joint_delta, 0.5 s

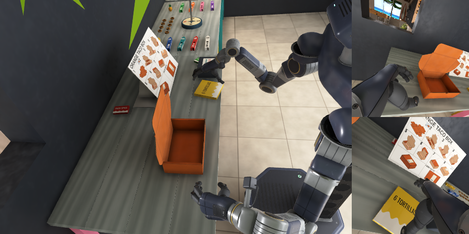R joints 62 42 -42 108 31 -96 10, 482 -370 70, 3 2 -100, 98 -21 3, 96, tips 15 -31 110, 21 125 111, 4 128 111, -13 127 108, -30 123 86. L joints 59 40 -12 104 76 -104 29, 441 312 185, 13 -81 -57, -99 -17 1, 48, tips 14 -15 124, 24 -78 125, 6 -79 125, -10 -41 67, -21 -39 60. Torso joints 446. Base. Camera 412 684 874, 18 -69 -70, -98 -14 -12

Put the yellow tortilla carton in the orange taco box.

R487505492489459487540500t500499500i500501500m500499500r500500500l500501500 L500500500500500500500499t500499500i500500500m500501500r500500500l501500500 B500500500
